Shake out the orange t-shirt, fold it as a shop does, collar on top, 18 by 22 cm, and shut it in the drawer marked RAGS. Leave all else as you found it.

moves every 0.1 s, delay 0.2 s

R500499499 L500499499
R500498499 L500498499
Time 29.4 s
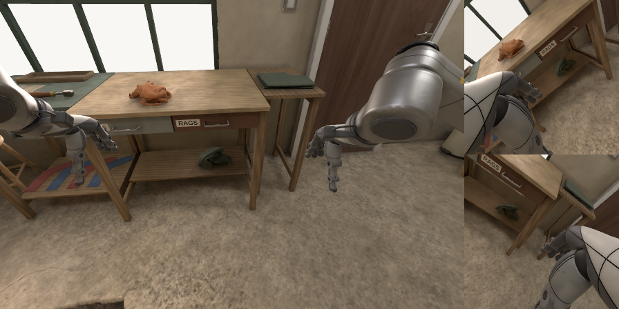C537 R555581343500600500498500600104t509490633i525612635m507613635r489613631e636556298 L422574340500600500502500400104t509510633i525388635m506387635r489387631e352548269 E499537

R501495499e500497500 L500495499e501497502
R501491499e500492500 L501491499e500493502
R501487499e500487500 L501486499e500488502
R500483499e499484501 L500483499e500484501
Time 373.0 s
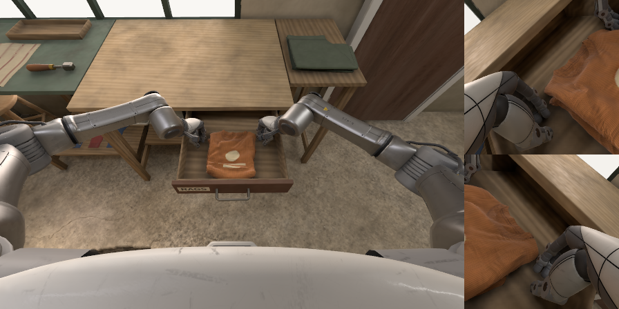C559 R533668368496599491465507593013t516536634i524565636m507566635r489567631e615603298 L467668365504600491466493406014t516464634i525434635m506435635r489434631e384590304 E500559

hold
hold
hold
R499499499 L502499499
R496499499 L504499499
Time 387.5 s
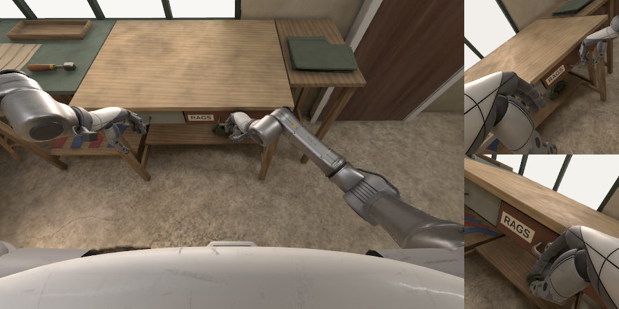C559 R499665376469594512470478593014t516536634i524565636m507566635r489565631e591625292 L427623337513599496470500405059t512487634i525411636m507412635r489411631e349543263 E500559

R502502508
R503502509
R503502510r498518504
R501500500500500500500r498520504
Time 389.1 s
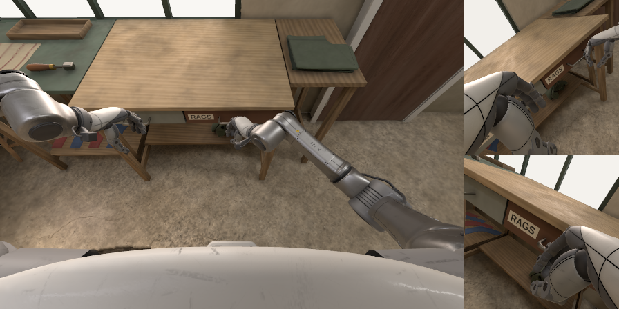C559 R500665368468594511469479593014t516536634i524565636m507566635r488578634e595626287 L427623336513599496470500405059t512487634i525411636m507412635r489411631e349543262 E500559

hold
R506494495499500500500t500498500i500502500m500501500r501500500e503501497
R513488489499500499500t499495500i500505500m500505500r500504500
R520481483498501498500t499492500i500508500m500508500r500508500
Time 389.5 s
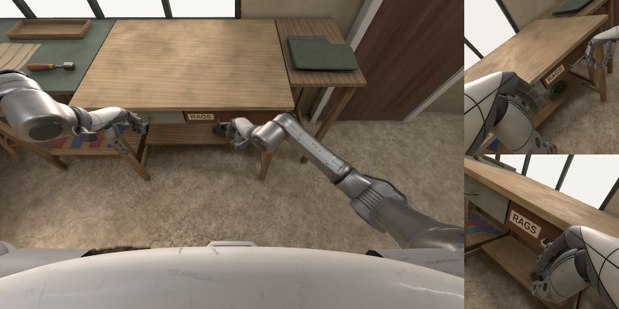C559 R500665367468594510469479593014t516536635i524565636m507566635r488567631e595626287 L427623336513599496470500405059t512487634i525411636m507412635r489411631e349543262 E500559

R524476479498501497500t498490500i500510500m500510500r500510500
R527474477497500497500t498490500i500511500m500510500r500510500
R528474477497500497500t498489500i500511500m500510500r500510500
R529474479497500496500t498489500i500511500m500511500r500511500e525486495
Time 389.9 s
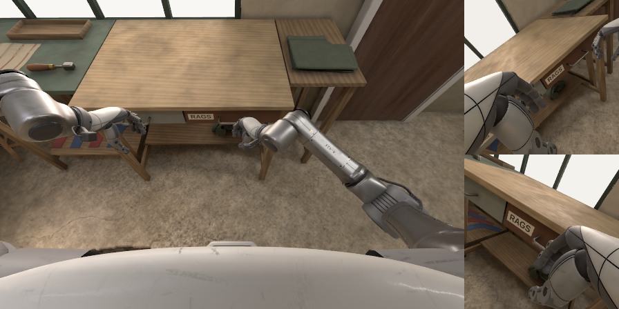C559 R509657360471595508469482593034t514526635i524576636m507576635r489576632e602624283 L427623336513599496470500405059t512487634i525411636m507412635r489411631e349543263 E500559

R530474480496500496500t499492499e525485495
R532474482496500497500e526482496
R533475483496500497500e527480496
R534475484497500496500e527479496
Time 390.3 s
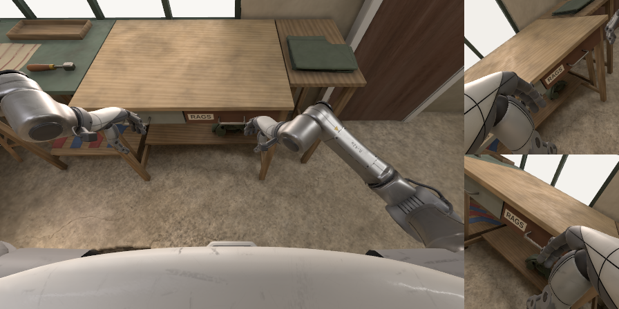C559 R522645351476597504469488594058t513514634i524588636m507588635r489589632e616617280 L427623336513599496470500405059t512487634i525411636m507412635r489411631e349543263 E500559

R534476485497500496500
R534476484497500496500
R534475484496500496500
R533475484496500497500
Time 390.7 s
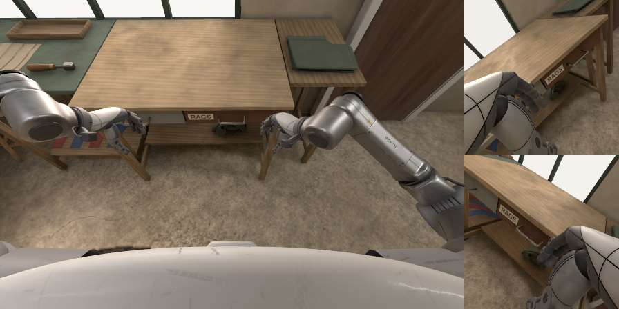C559 R534637345480598501468493595059t512513634i524588636m507588635r489589632e624611278 L427623336513599496470500405059t512487634i525411636m507412635r489411631e349543263 E500559

R532476485497500497500e523474490
R527480488498500497500e518479491
R520485491498500497500e513484494
R511492495
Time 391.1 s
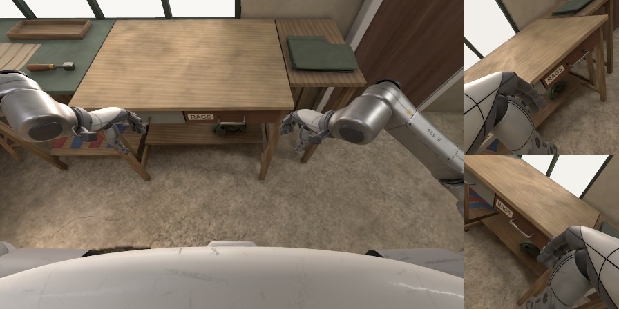C559 R548627339485599497468498595059t512513634i524588636m507588635r489589632e635600274 L427623336513599496470500405059t512487634i525411636m507412635r489411631e349543263 E500559

hold
hold
hold
R501499499
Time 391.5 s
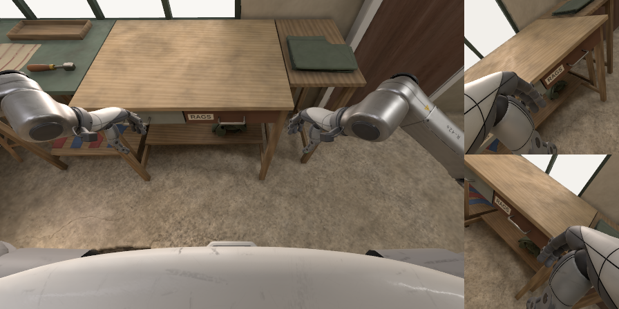C559 R552624338487599495468500595059t512513634i524588636m507588635r489589632e639595272 L427623336513599496470500405059t512487634i525411636m507412635r489411631e349543263 E500559

hold
hold
hold
hold
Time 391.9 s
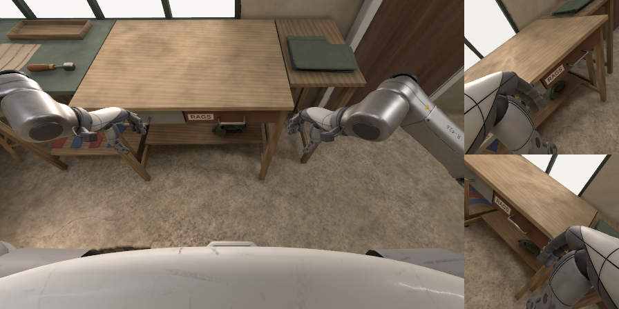C559 R552624338487599495468500595059t512513634i524588636m507588635r489589632e639595272 L427623336513599496470500405059t512487634i525411636m507412635r489411631e349543263 E500559

hold
hold
hold
hold
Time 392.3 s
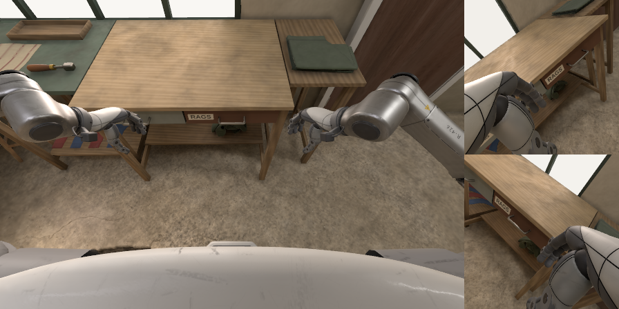C559 R552624338487599495468500595059t512513634i524588636m507588635r489589632e639595272 L427623336513599496470500405059t512487634i525411636m507412635r489411631e349543263 E500559

done
